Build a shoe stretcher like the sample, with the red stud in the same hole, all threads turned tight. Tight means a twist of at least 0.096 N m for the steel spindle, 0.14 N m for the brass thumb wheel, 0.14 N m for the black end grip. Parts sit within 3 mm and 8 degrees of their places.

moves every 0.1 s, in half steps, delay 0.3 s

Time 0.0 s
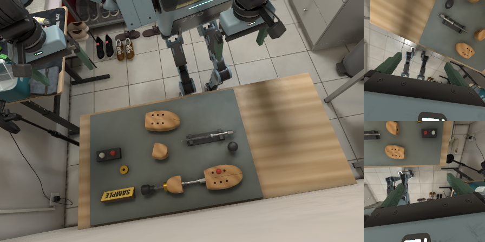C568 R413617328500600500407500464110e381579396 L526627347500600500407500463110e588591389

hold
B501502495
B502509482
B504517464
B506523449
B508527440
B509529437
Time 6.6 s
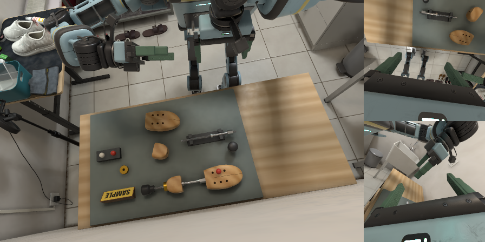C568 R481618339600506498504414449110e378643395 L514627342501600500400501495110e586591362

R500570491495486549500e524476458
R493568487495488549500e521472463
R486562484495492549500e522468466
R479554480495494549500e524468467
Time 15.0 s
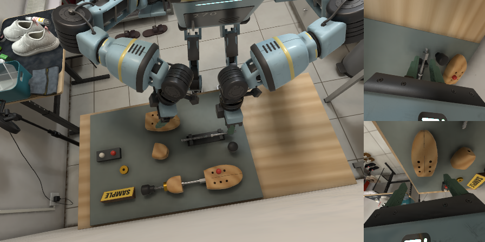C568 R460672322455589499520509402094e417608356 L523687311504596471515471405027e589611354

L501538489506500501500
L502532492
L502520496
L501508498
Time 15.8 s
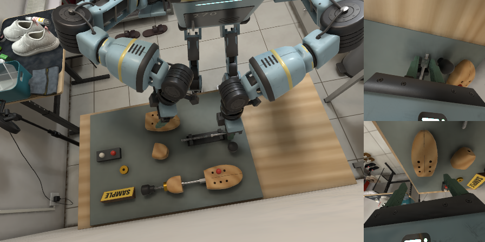C568 R460672322455589499520509402094e417608356 L524695308503597476515476404027e589617352

L500500500
hold
hold
hold
L499488502e495486502
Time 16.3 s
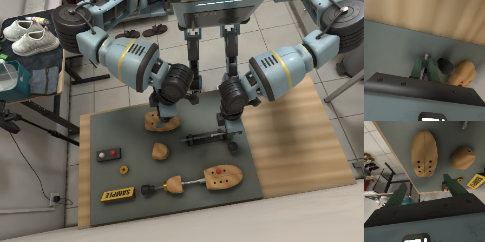C568 R460672322455589499520509402094e417608356 L524695308503597476515476404015e589617352

L499476506
L499460511501504498500
L503450517502512496500
L511446519504530493500
L518448523505550489500
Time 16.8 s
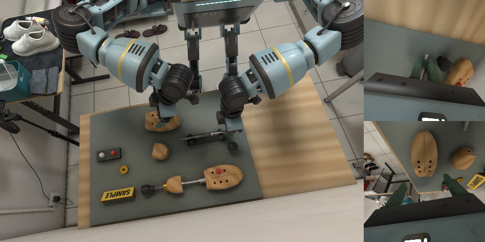C568 R459672322455589499520509402094e417608356 L524692309504597477515476404015e588615353

R500504500495506504500 L525456526505568485500
R502510501494514508500 L531466527507580481500
R503522499491516509500 L534470526509588482500
R501530498490518511500 L533472528509590482500e537486515
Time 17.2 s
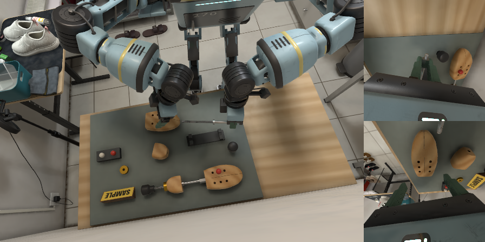C568 R459673322455589499519508402094e417608356 L527681313504598478485479403015e592609355

R502536501491516509500 L533470528509590482500e535484515
R502536501492510507500 L533470528509590482500e535488515
R500530500 L533470528509592482500
R500522500499502502500 L535472529508590484500
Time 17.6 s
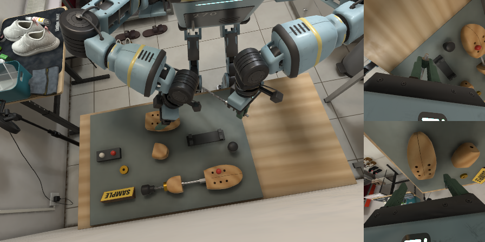C568 R460678321448586499506503400094e421609354 L534674320504598482426491434015e601606358

R500510500 L534470526509590487500
L536470527512592486500
L535470529512592486500e531494518
L531472527509590487500e533494519
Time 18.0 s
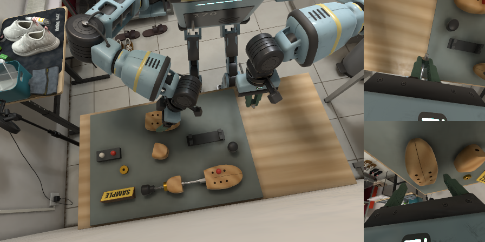C568 R460684321446584499502500400094e424613352 L541668326504599485400504496015e610604361

L529474526508582488500e529496517
L527478523509572491500
L520484514507552495500
L511490510504534497500
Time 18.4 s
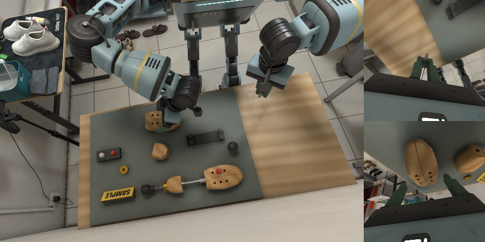C568 R460684321446584499502500400094e424613352 L549661332505599489422511561015e617604365

L504494505501516498500
L502498501501504498500
hold
hold
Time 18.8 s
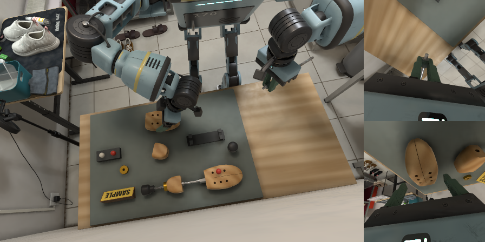C568 R460684321446584499502500400094e424613352 L552658335505599491448510585015e622604368

R500504500501500498500
R498512499501502498500
R496526498501502498500
R496538498499502497500
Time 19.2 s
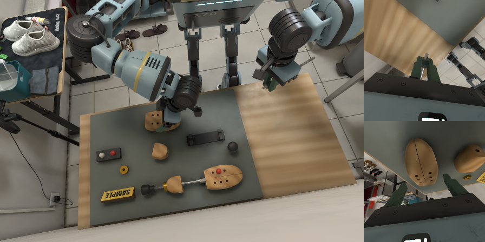C568 R460684321446584499502500400094e424613352 L552658335505599491448510585015e622604368

R496542498
R497540501
R500528500
R502516501
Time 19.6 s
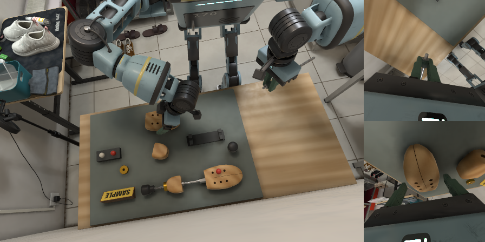C568 R459689321447585500501500400094e423616351 L552658335505599491448510585015e622604368

hold
hold
R500500500501500498460
R500500500501500498460
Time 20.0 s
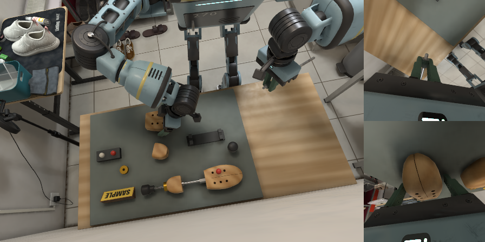C568 R459696321447585500500500400094e424619350 L552658335505599491448510585015e622604368

R500500500500500500460
R500500500500500500460
R500500500500500500490
R500500500500500500490
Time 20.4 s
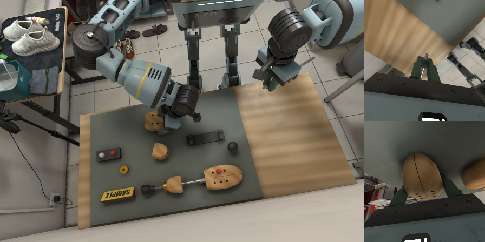C568 R459696321448585500500500400078e423620351 L552658335505599491448510585015e622604368

R500500500500500500490
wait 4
R500488500 L497498501
R500476500
R503458499503494499500e496474507 L496498500
R507446499509486496500e495464511 L491500500
R513446497516470490500 L488500501
R520456497524454483500 L487500500
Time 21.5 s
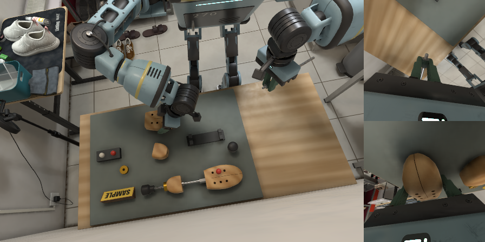C568 R459694321448585500501500400077e423618351 L552658335505599491448510585015e622604367

R527468496530436477500 L485500499
R532478494530422473500 L483500498
R535482493528414472500 L480498499
R535484493523412472500 L479498501
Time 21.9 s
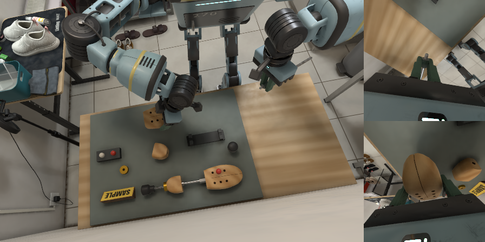C568 R461684321453588499518509402077e420612353 L550658335505599491448510585015e620604366

R536482496518410473500e473506513 L478500500
R536480496514410473500e476506512 L476500499
R535480493506408474500e479512510 L473500500
R535480493502408474500e479514510 L474500498
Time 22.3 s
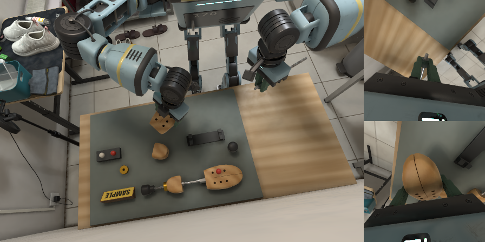C568 R469678319474597497573517433077e415614356 L546658335505599491448510585015e616603364

R534480495497408476500e479516510 L476500499
R536478496492408476500e483518507 L478498500
R536478496486408475500e479520510 L480498499
R535478493481410477500e483522507 L482500500
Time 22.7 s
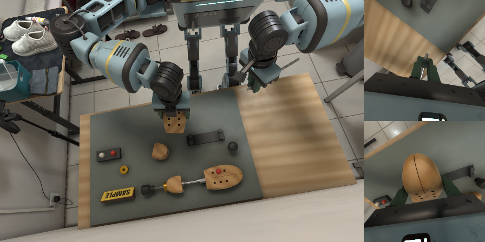C568 R477674318501600494600500506077e410616358 L540658334505599491448510585015e611603362

R535478493475410478500e483524507 L484500501
R536476496469412477500e485520508 L487498498
R536478496464414477500e485522508 L489500499
R534476495460416477500e487528507 L491500500e491494500
